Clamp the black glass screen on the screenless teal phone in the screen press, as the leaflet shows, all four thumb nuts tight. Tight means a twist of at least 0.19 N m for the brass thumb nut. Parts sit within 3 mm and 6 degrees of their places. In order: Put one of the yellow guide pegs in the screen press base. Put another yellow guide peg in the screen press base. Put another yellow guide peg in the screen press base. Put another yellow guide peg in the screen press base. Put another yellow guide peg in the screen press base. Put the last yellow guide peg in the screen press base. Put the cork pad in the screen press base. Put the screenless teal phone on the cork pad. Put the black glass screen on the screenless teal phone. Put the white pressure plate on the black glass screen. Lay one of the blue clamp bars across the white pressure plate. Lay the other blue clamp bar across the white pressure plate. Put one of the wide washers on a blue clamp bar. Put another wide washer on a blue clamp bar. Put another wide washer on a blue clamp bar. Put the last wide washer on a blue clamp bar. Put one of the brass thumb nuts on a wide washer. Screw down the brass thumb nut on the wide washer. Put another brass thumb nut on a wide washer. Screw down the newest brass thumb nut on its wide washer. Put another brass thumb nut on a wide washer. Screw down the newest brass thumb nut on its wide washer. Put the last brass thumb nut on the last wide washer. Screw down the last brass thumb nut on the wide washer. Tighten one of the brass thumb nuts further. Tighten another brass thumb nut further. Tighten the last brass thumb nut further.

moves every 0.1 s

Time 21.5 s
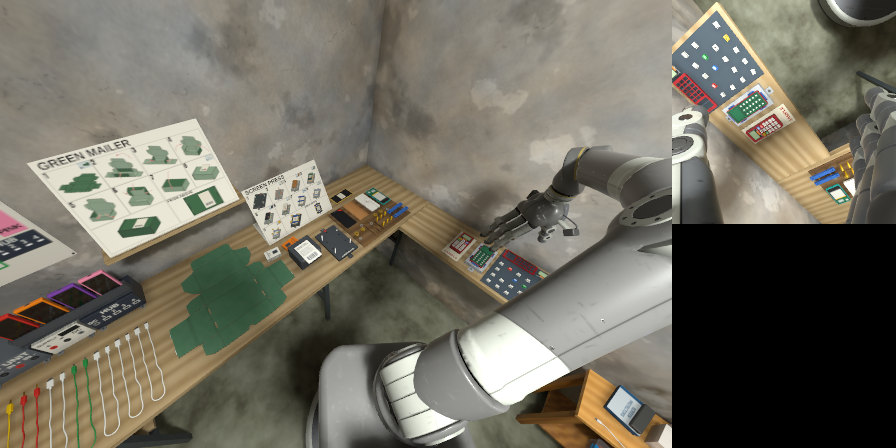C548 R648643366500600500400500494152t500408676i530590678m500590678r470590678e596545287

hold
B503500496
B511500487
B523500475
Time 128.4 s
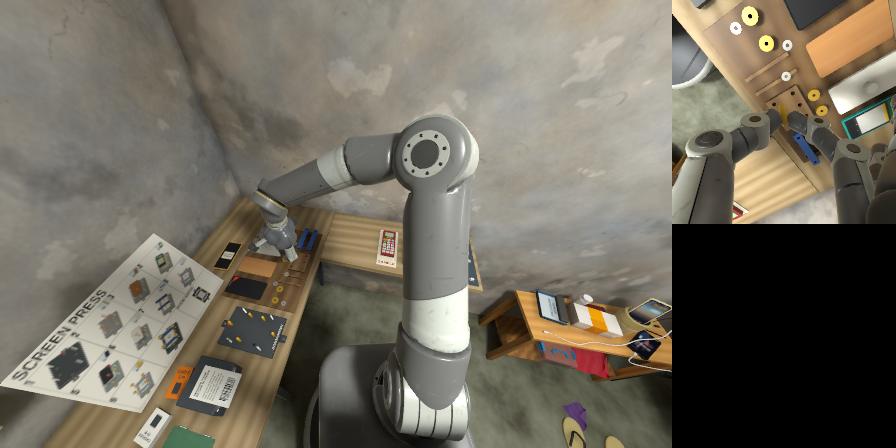C548 R454662362494600507431490572004t500486676i530611668m500513678r470611668e536542322

R476504444500513501500e481489484
R479507444499512501500
R481509443499512500500
R482511443500512500500
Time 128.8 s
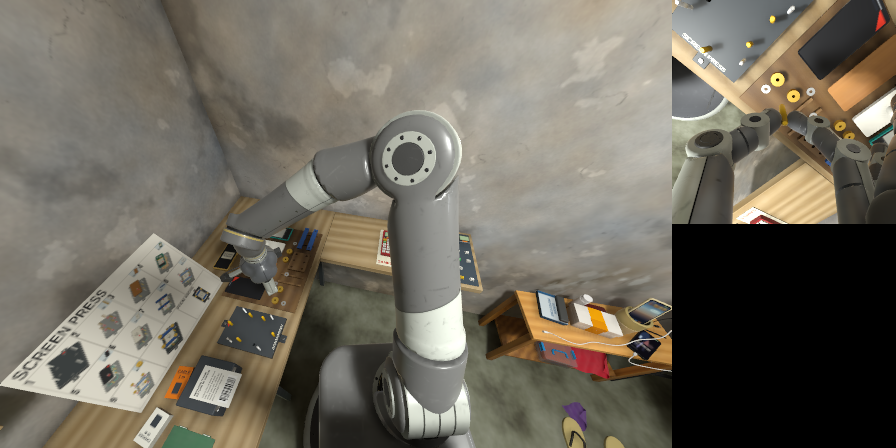C548 R443665333495600508449490585004t500486676i530611668m500513678r470611668e526538314

R484514444500512500500
R484518445499512501500e473501491
R483523447499511501500e469506496
R485528451499511500500e464509497
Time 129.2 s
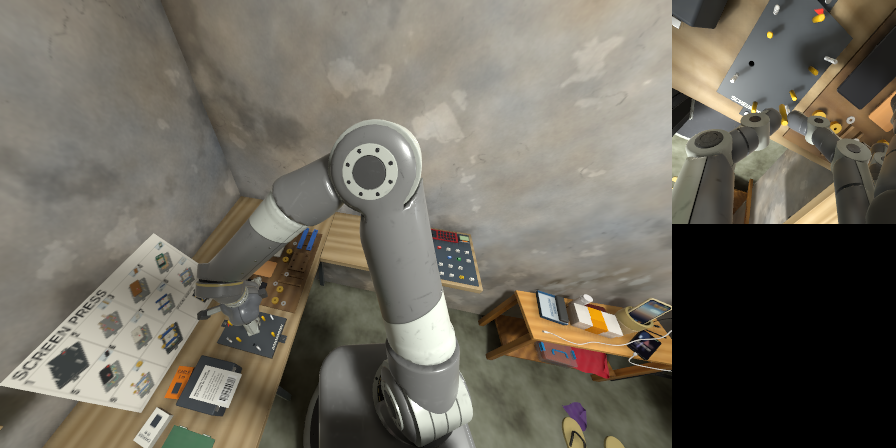C548 R436674309497600509465490593004t500486676i530611668m500513678r470611668e513538309

R486532461500509500500e463513500
R489533473500506501500
R494528485
R498519494500501501500
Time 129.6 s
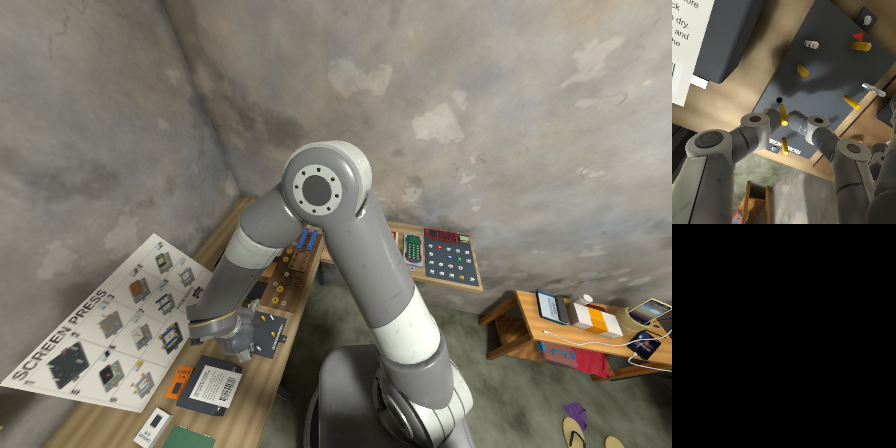C548 R433688298497600509473490596004t500486676i530611668m500513678r470611668e498544309

R500509499
hold
hold
hold
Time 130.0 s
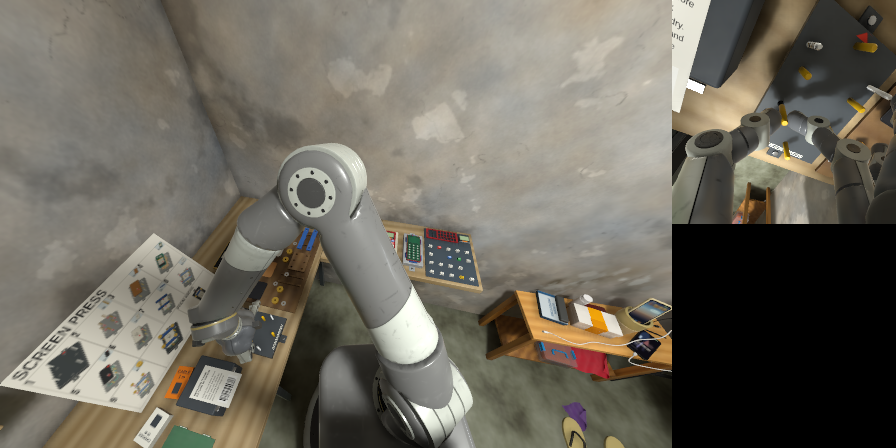C548 R432689298497600509473490596004t500486676i530611668m500513678r470611668e496545310

R500503500499500500500
R501506500498500500500
R501507500
R500506500
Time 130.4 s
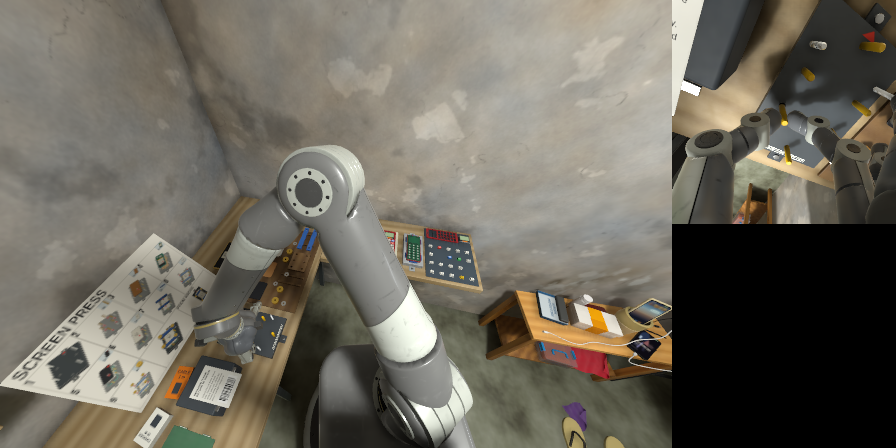C548 R432692298497600507473492596004t500486676i530611668m500513678r470611668e495546311

R500505499
R500505500
hold
R500501500
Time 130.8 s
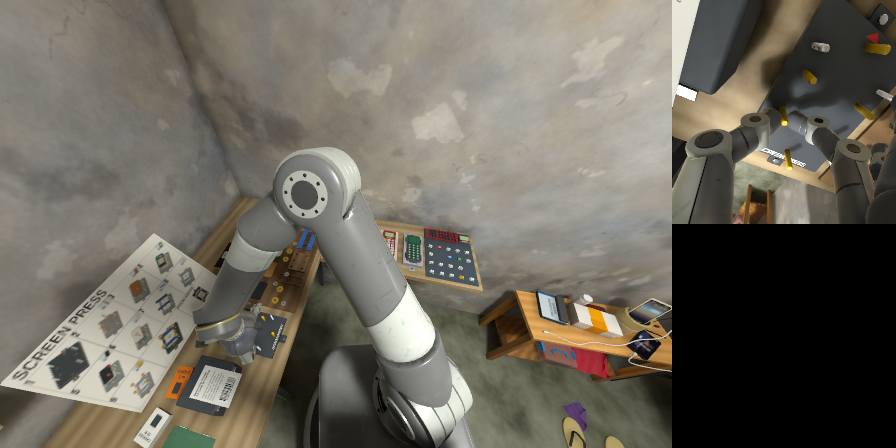C548 R432693298496600508473491596004t500486676i530611668m500513678r470611668e494547311

hold
hold
Rt500503499m500495498
Rt500501500m500498500
R500500500t500499500m500501500
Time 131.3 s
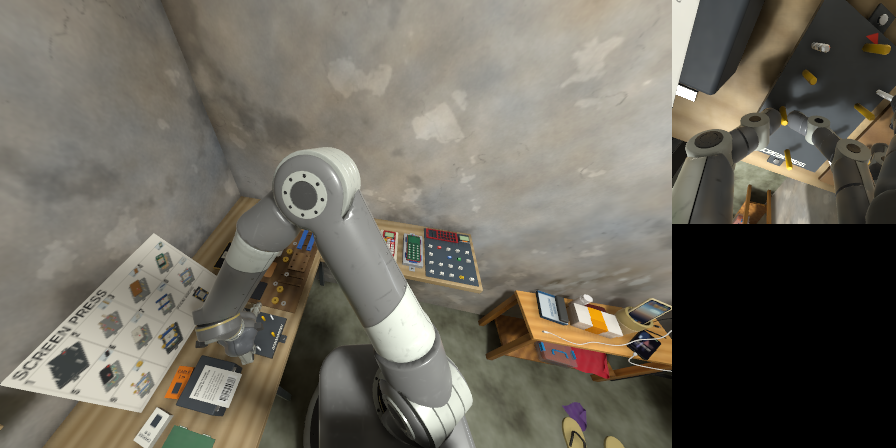C548 R432693298496600508473491596005t500485676i530611668m500513679r470611668e494547311

Rt500498500m500502500
Rt500496500m500503500
Rt500495500m500504500
Ri500506496r500507495
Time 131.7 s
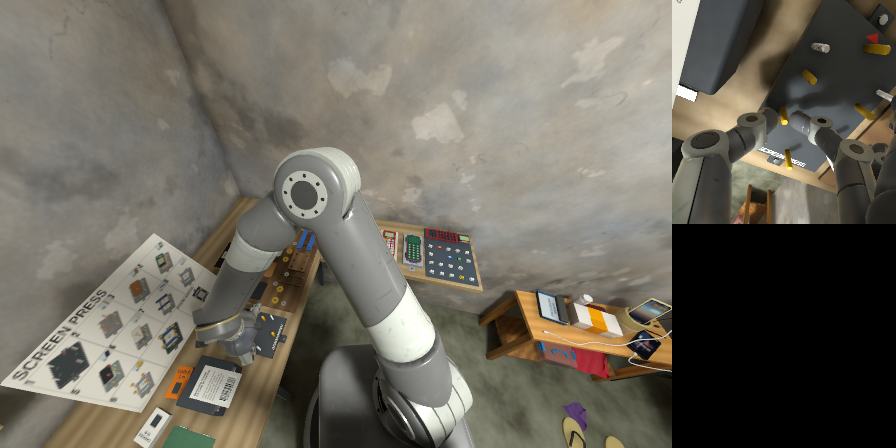C548 R432693298497600508473491596012t500481676i530611668m500517679r470611668e494547311

Ri500507495m500502499r500510492
R501499500t500498499i500512490m500502499r500510492
R501492500t500490499i500513489m500510499r500507494
R500482500t500482499i500508494m500518500r500505496
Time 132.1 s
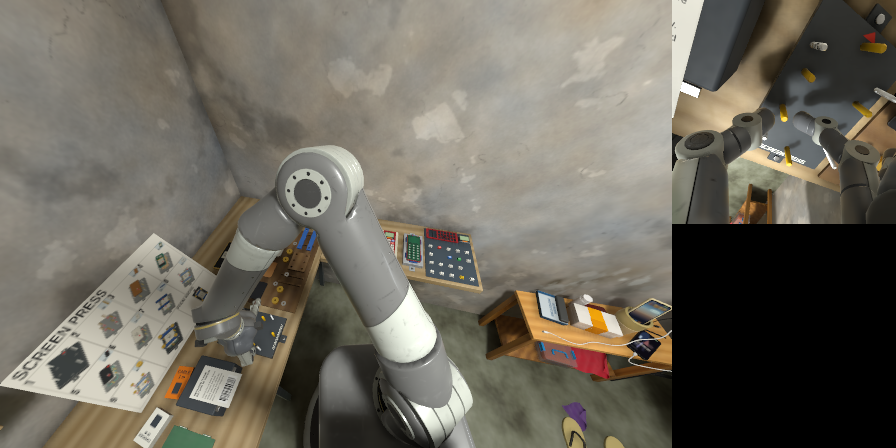C548 R433691298497600508473492596024t500476676i530625657m500522678r470622659e495546311

R500471502t500479500m500521500
R499464507500501500500i500499501
R496464522499504500500e524489501
R493469537499507499500e520497509
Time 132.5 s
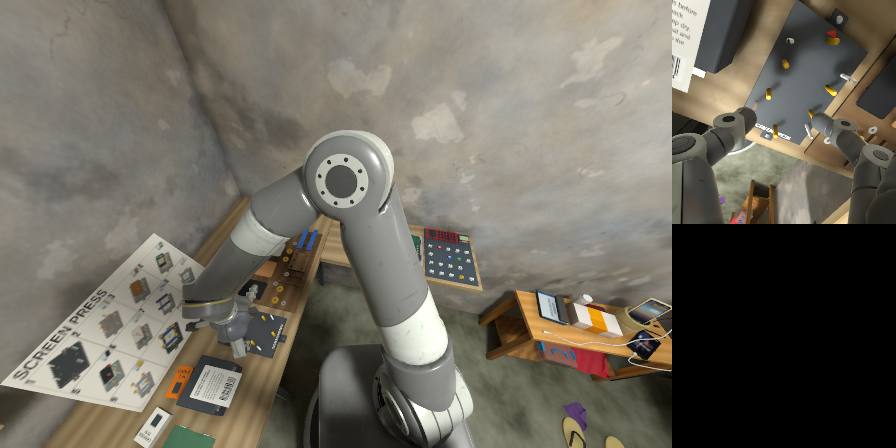C548 R431676305497600508477492597059t500458676i530625657m500540678r470624657e505540309

R490478548498509499500r500500499
R489485552498510499500
R489491555498510499500r500501499
R489495555499510500500
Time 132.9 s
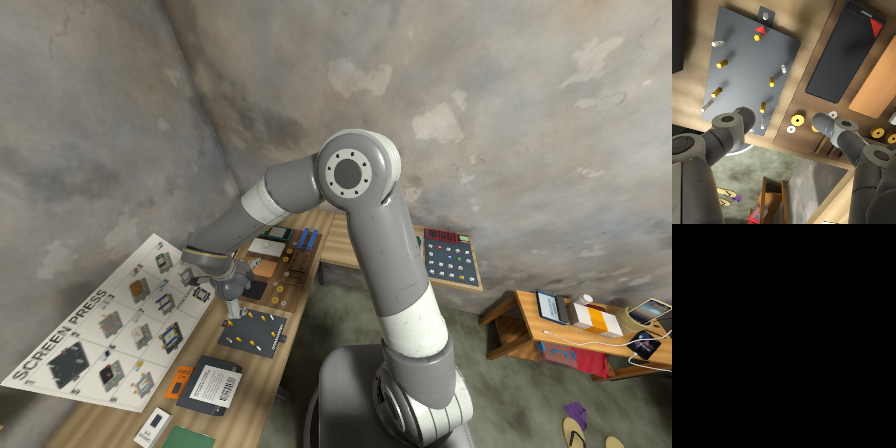C548 R427670325499600505490495599060t500457676i530625657m500541678r470624657e508543316

R490500555499511500500e496519522
R490503555499511500500e494523524
R489508555499510500500e491525523
R490512553499509500500e488527521
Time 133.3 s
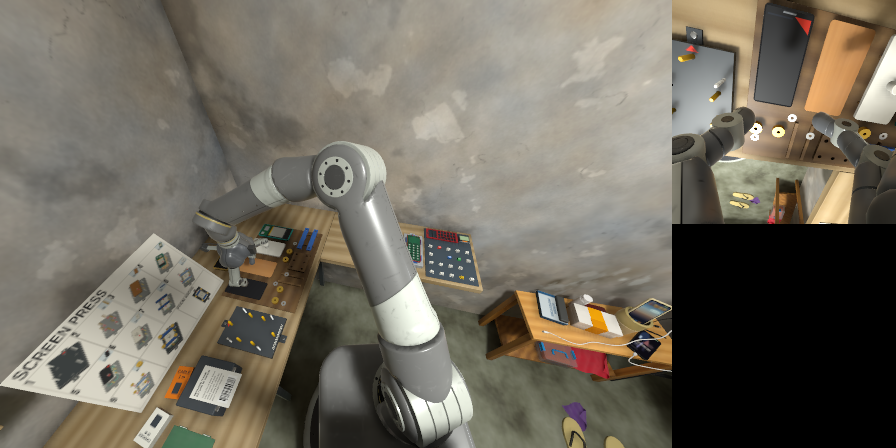C548 R421672352500600502508498600060t500457676i530625657m500541678r470625657e505553326

R490518550500509500500e487530521
R491523547500509500500
R493528537500507501500
R495529525500505501500
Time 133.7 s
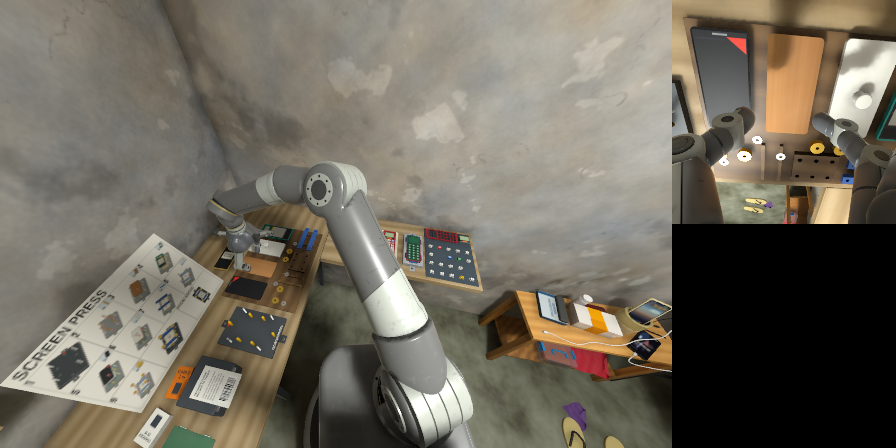C548 R418683371500600500520500598060t500457676i530625657m500541678r470625657e499568335

R497523513
R499516505
R499509500
hold
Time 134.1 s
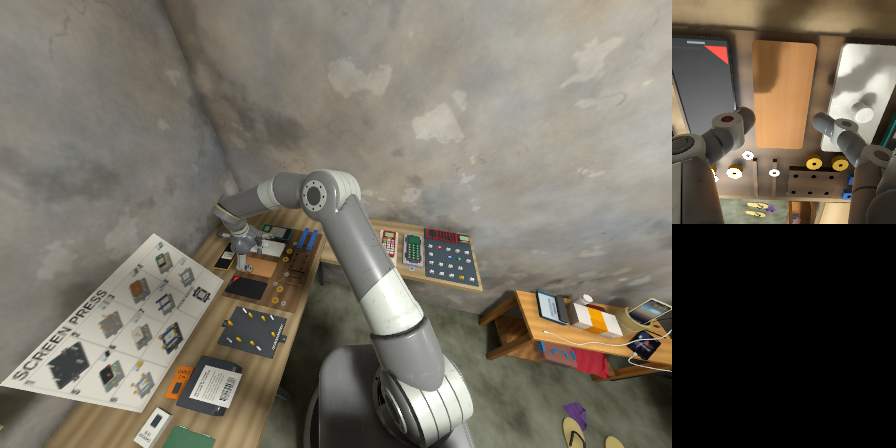C548 R417689373500600500521500598060t500457676i530625657m500541678r470625657e497574337

hold
hold
R501507500
R502515500
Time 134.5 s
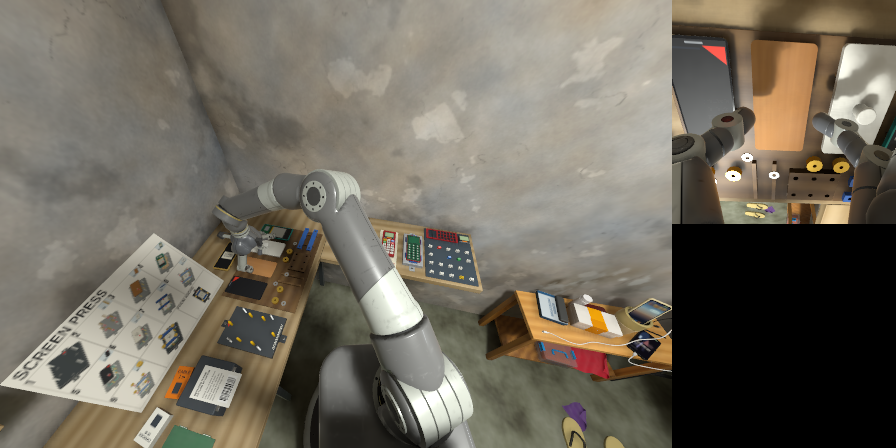C548 R417691373500600501521499598060t500457676i530625657m500541678r470625657e496574337

R501517499
R500513499t500504500m500496500
R500507500t500512500m500488500
R500503500t500512500
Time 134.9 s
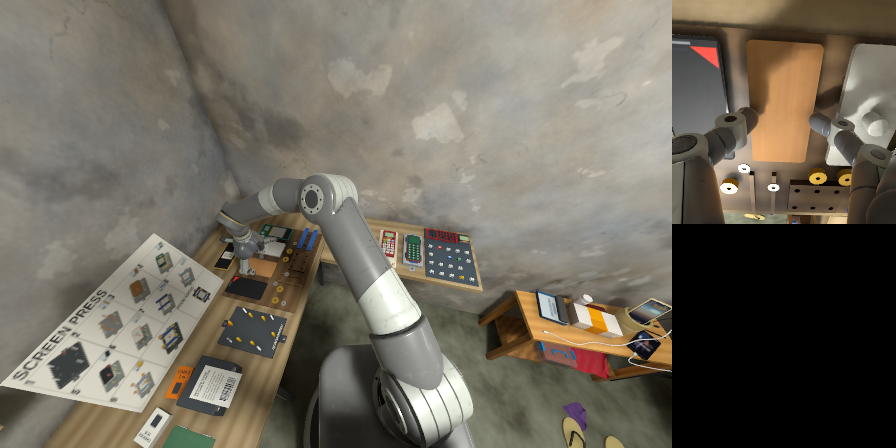C548 R417696373500600501521499598048t500463676i530625657m500534678r470625657e495577338

R500501500t500504500m500498500
Rt500504499i500498502m500494499r500498502
Rt500508498i500495505m500487497r500494506
Rt500511497i500493506m500482495r500493506
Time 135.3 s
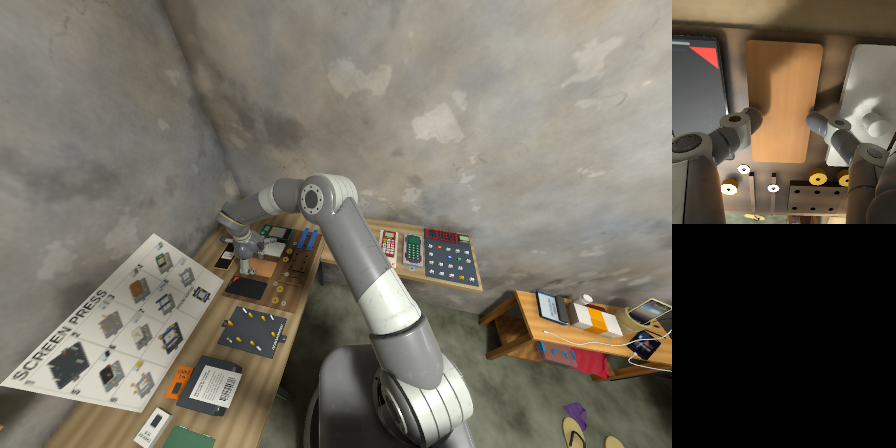C548 R417696373500600501521499598045t500465676i530622660m500534678r470621660e495577338

Ri500492507r500492506
Ri500492506r500492506
Ri500492506r500492506
Ri500492506r500492505
